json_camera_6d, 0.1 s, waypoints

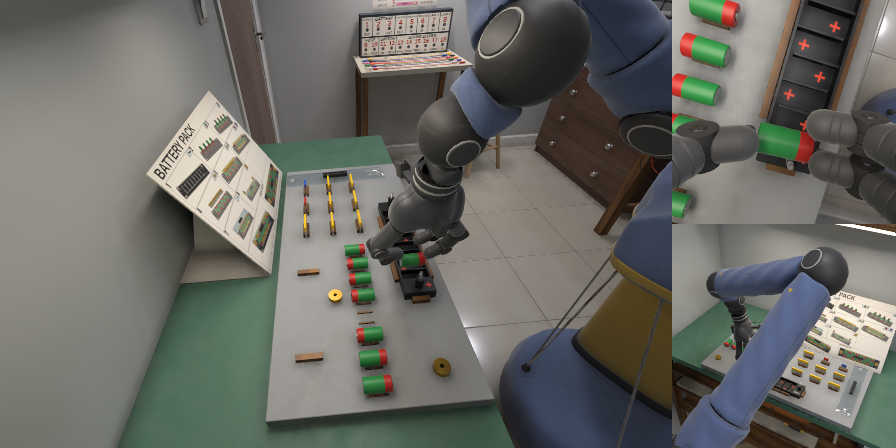R 133 51 567, 1 58 82, 95 -26 17, 31, tips 0 -28 159, 15 23 159, -15 28 160. Base. Camera 1332, -5 -77 -64
{"arm": {"position": [0.133, 0.051, 0.567], "rotation": [-0.308, -0.774, 0.554, 0.951, -0.260, 0.166], "gripper": 0.031, "thumb": [0.000, -0.028, 0.159], "index": [0.015, 0.023, 0.159], "middle": [-0.015, 0.028, 0.160]}, "base": [0.000, 0.000, 0.000]}

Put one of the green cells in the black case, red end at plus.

{"arm": {"position": [0.146, 0.061, 0.588], "rotation": [-0.303, -0.775, 0.555, 0.953, -0.259, 0.158], "gripper": 0.027, "thumb": [0.000, -0.026, 0.158], "index": [0.015, 0.024, 0.159], "middle": [-0.015, 0.024, 0.159]}, "base": [0.000, 0.001, -0.001]}
